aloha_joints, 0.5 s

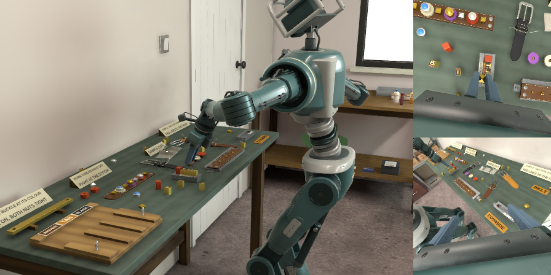R joints -48 47 79 129 -57 91 -45, 246 -369 258, 44 65 -62, 83 -56 -1, 110. L joints 68 82 -88 137 -127 66 59, 370 296 85, 40 -2 -91, -7 -100 -1, 15. Torso joints 405. Base. Camera -356 1813 632, 39 -88 -27, -92 -40 0
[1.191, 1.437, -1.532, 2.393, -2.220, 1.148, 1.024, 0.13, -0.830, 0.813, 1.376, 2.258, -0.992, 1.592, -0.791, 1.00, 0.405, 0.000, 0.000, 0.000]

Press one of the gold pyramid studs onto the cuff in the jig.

[1.229, 0.963, -1.590, 2.448, -2.339, 1.491, 1.486, 0.00, -0.830, 0.815, 1.378, 2.257, -0.990, 1.593, -0.789, 1.00, 0.404, 0.000, 0.000, 0.000]
